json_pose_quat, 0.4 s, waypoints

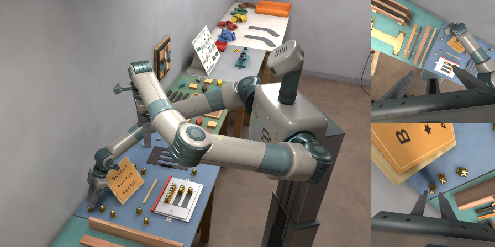R 813 -270 56, 35 9 -93, -25 97 1, 36. L 569 -103 544, 0 0 -100, 0 -100 0, 128. Base. Camera 729 989 1359, -23 -79 -57, -96 26 3
{"right": {"position": [0.813, -0.270, 0.056], "rotation": [0.182, -0.122, 0.975, 0.026], "gripper": 0.036}, "left": {"position": [0.569, -0.103, 0.544], "rotation": [0.001, -1.000, 0.000, 0.001], "gripper": 0.128}, "base": [0.000, 0.000, 0.000]}

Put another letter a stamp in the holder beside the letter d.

{"right": {"position": [0.815, -0.274, 0.026], "rotation": [0.188, -0.117, 0.975, 0.023]}}
